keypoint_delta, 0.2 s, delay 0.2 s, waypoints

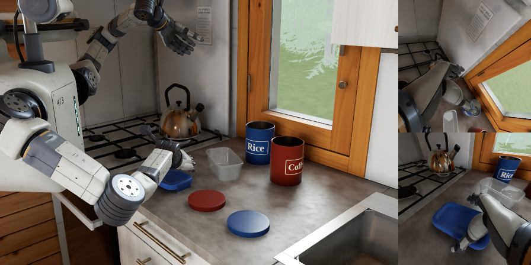R -107 505 1103, -38 81 44, 65 -10 75, 96, tips 15 -22 117, 21 116 118, 4 117 120, -13 118 115, -28 112 97. L -13 121 1302, 86 51 9, 26 -27 -93, 96, tips 15 12 123, 21 -106 124, 4 -106 125, -13 -107 122, -28 -104 102. Camera 534, -1 32 95, 100 2 0

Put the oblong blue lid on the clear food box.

R500506500500500500500500500t500499500i500500500m500500500r500500500l499502498 L500500500
